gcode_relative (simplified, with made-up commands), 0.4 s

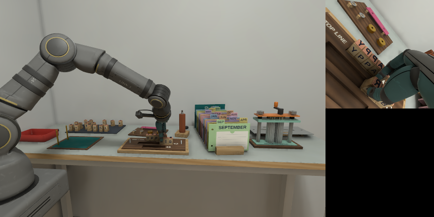R 374 -383 40, 3 -1 -100, 100 0 3, 6, tips 13 27 104, 13 54 105, 6 38 53. Base. Camera -308 -474 292, 98 12 -18, 12 -99 -2

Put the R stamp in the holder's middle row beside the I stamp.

G91 G1 X0.0 Y0.0 Z0.0 A0.0 B0.0 C0.0 S9.6
M100 (thumb) -0.2 -4.2 0.6
M100 (index) -0.4 5.0 0.6
